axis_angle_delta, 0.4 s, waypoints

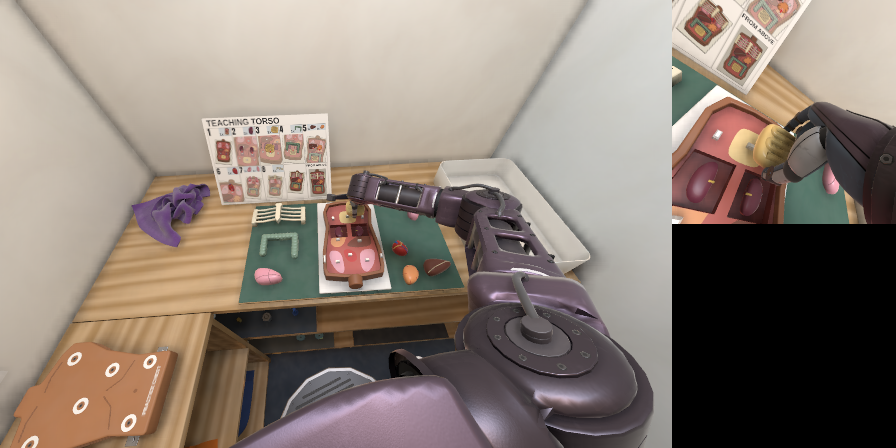R 562 -296 99, 0 -1 -100, 86 -51 0, 36, tips 13 6 105, 13 72 106, 6 37 56, -8 34 51, -18 34 46. Base. Camera 120 -33 676, 56 -24 -79, -40 -91 0

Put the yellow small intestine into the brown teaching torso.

position: 1.3 1.9 -2.4; rotation: 0.03 0.04 1.00 1.5; gripper: 2.1; thumb: 0.0 0.5 0.0; index: 0.0 -0.6 0.0; middle: 0.0 0.0 0.0; ring: 0.0 0.0 0.0; little: 0.0 -0.1 0.0
base: 0.0 0.0 0.0
